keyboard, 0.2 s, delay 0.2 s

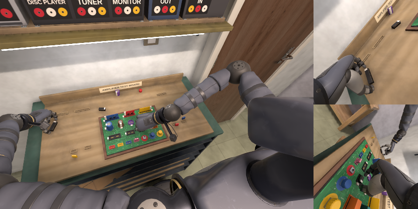R -4 683 382, -15 91 40, -93 0 -37, 16, tips 16 25 124, 15 66 126, 7 45 62, -10 43 56, -22 42 51. L -450 703 380, 0 100 3, -4 3 -100, 41, tips 15 -8 124, 15 -85 125, 6 -43 74, -10 -41 66, -21 -40 59. Camera 739, 8 78 62, 99 -11 0

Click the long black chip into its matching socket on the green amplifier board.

R> a7 s2 k7 l3 x3 middle 0 -2 2 ring 0 0 1 little 0 -1 3 L> x1
